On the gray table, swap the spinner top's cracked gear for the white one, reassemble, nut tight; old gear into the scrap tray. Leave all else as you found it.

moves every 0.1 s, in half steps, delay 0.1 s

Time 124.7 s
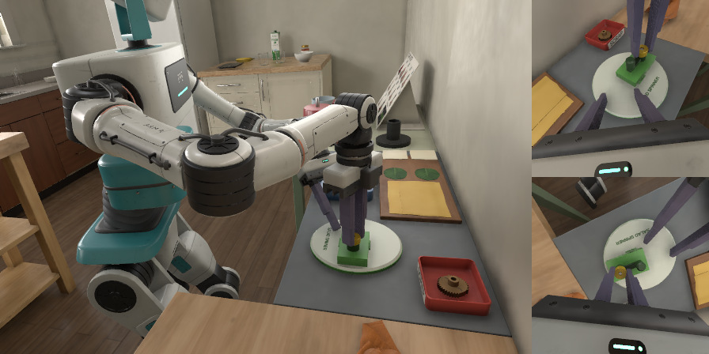C524 R535613400500600500573500568025e483547346 L540622427531572438410500455064e480587531

R503502503500602500500
R503502503500600500500
R503502503500600500500
R503502503500602500500
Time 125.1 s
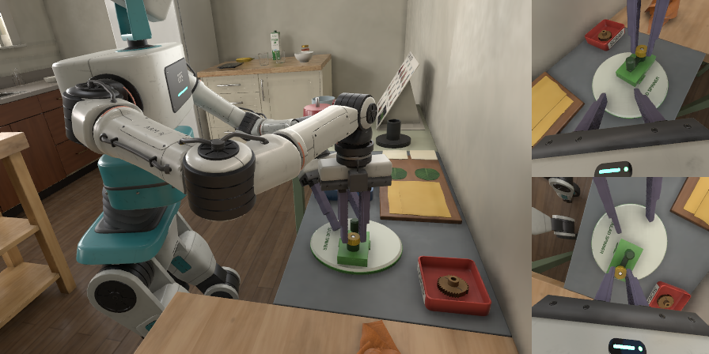C524 R535613400500600499599500489025e483549347 L540622427531572438410500455064e480587531

R503502503500602500500
R503502503498602499500
R503502503500602497500
R503502503501598498500
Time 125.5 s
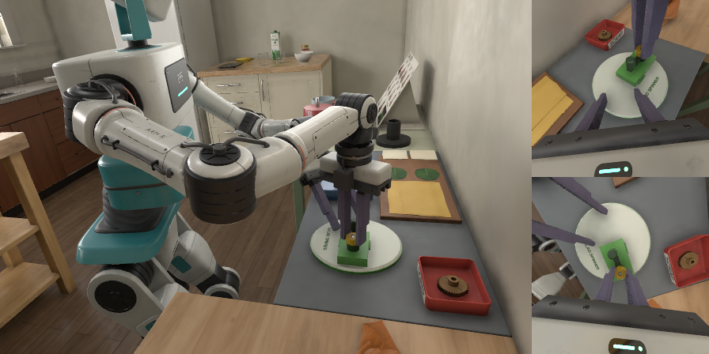C524 R535613400499600499563500422025e483550347 L540622427531572438410500455064e480587531

R503502503501582498500
R503502503500564500500
R503502503500556500500
R503502503500554500500
